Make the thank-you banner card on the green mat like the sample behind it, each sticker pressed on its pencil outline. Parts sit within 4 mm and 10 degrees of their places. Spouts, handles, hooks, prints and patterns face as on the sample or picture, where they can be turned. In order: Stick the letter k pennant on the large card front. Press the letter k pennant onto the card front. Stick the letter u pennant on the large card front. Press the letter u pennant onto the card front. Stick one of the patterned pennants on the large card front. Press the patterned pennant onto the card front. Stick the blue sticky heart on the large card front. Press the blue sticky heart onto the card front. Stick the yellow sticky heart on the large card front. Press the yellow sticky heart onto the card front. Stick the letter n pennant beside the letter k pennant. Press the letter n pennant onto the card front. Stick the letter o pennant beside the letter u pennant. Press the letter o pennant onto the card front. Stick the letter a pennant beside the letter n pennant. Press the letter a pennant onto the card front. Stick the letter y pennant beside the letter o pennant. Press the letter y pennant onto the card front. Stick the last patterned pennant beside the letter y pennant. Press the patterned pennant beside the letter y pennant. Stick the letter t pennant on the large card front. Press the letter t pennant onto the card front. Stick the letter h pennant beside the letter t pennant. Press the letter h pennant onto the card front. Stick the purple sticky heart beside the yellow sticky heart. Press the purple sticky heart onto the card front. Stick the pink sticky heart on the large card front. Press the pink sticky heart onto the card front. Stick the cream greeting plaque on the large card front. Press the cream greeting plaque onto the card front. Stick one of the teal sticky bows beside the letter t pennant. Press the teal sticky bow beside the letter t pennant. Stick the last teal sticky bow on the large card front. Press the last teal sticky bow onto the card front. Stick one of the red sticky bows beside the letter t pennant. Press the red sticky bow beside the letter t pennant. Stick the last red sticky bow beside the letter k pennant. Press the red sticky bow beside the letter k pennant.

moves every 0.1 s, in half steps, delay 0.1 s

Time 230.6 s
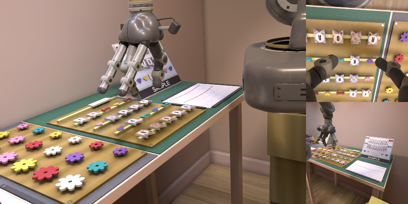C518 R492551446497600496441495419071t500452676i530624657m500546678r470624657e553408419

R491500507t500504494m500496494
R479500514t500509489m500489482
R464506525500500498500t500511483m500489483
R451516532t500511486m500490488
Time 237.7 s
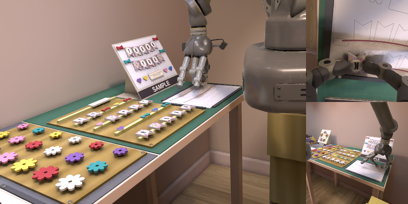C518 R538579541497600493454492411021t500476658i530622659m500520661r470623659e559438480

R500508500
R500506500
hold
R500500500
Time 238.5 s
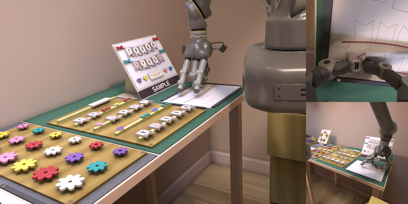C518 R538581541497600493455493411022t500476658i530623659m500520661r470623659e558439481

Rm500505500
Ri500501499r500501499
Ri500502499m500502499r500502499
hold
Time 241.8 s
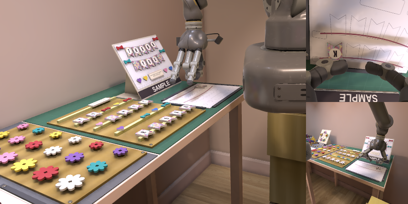C518 R530571531494599489455487412030t500472659i530620661m500525660r470621660e558432473

R415482443502504498500i500503497
R413490441502504498500
R413496441502504498500
R413498441504504500500
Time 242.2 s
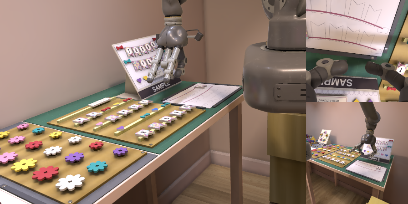C518 R511566518495599491452489413029t500473658i530624657m500525660r470621660e550427465

R413500441504504500500
R413500441504506498500
R411500441504506498500
R411500441504506498500e447504466
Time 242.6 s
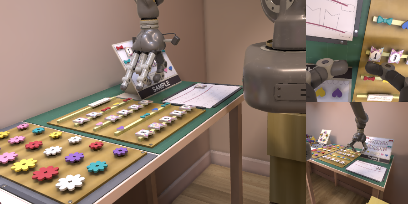C518 R492566505496600494449493414029t500473658i530625657m500525660r470621660e540426458

R413500441504506498500e447506466
R412502439504504498500e451508468
R413502441504504500500e451512470
R415506441502504500500e449516470
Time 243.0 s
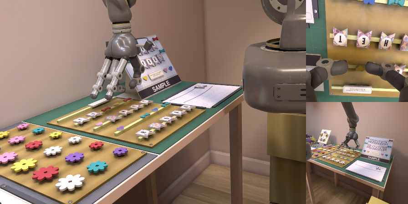C518 R472566492498600497445497417029t500473658i530625657m500525660r470621660e528427451

R415510443502504498500e448520474
R425520450502504498500e450526478
R438526459502502500500e456526484
R462526473502502500500
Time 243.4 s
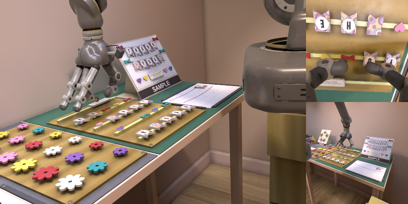C518 R454569480500600499442499419029t500473658i530625657m500525660r470621660e516432445

R483522487
R496514496
hold
hold
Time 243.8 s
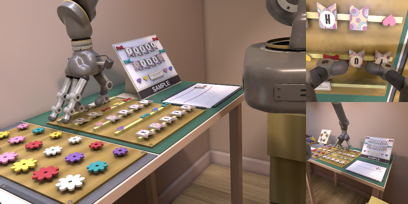C518 R448573476501600500441500419029t500473658i530625657m500525660r470621660e511436444

R500508500
R498516500
R498520502
R500518500
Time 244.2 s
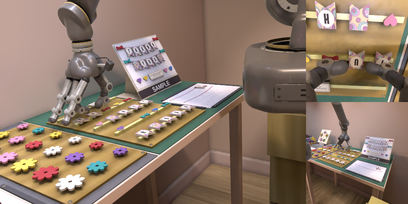C518 R448575476500600500441500419029t500473658i530625657m500525660r470621660e510436444

R502514500
R500508500500500502500
hold
hold
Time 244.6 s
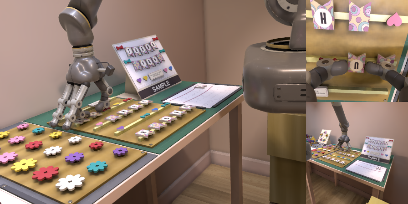C518 R448578477500600500441500419029t500473658i530625657m500525660r470621660e509438445

Rt500504500m500496500r500503497
Rt500501500i500499501m500498499
Rt500503499i500493506m500495498r500499500
Rt500503499m500495498r500495504
Ri500492506r500493506
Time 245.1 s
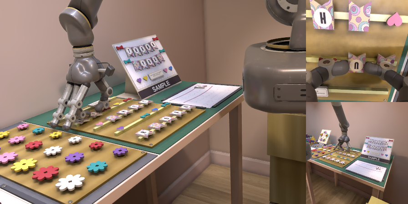C518 R448578477500600500441500419024t500475657i530623658m500522659r470620661e509438445

Ri500492506r500494504
R500500500500502500500t500503499i500492506m500495498r500496503
R500500500500506500500i500492505r500496502
R500500500498512502500t500504499i500492505r500494504
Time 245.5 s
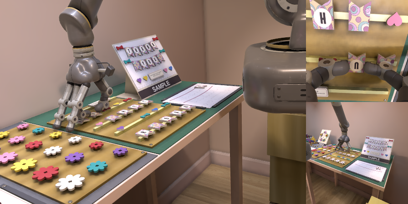C518 R448578477500600500441500419023t500475657i530613666m500521659r470611668e509438445

R502500500496512502500i500492505r500496503
R502498502494510503500i500492505m500496499r500494503
R500498500496506502500t500503499i500492505r500497502
Ri500493503r500499500
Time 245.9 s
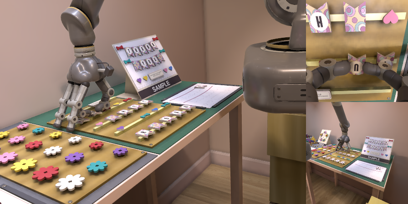C518 R448578476498600498434497425019t500477657i530604672m500519659r470606671e510438446

Ri500497501r500499500
Ri500501499m500498500r500502499
Rt500501500i500507496m500499500
R500494500i500511494r500505496
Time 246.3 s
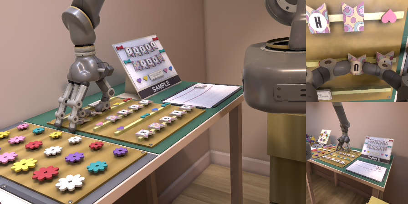C518 R448578476498600497434497425019t500477657i530598674m500519659r470604672e510438446

R502484502i500512493m500499500r500508494
R510470505i500511493r500509493
R525460512i500509494m500499500r500509494
R552458526t500501500i500508495r500507495
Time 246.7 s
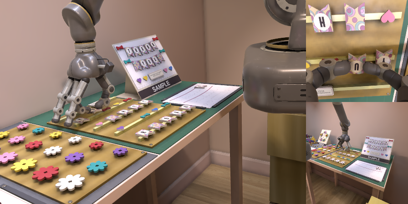C518 R449574477498600498434497425020t500477658i530611668m500520660r470611667e512435445

R576464538i500506496m500499499r500505496
R592476546500498500500i500504497r500504497
R596488548498496500500t500500499i500504497r500503497
R598494548498496500500r500503498
